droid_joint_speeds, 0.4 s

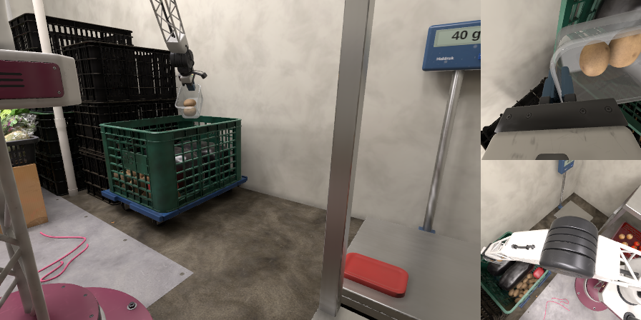R joints -28 47 22 72 8 0 82, 1028 527 643, 57 30 -76, -67 -36 -65, 7. Camera -49 -621 643, 77 58 -27, 60 -80 -1

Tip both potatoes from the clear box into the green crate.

[0.00, 0.01, -0.01, -0.01, -0.01, 0.02, 0.02, 1.00]
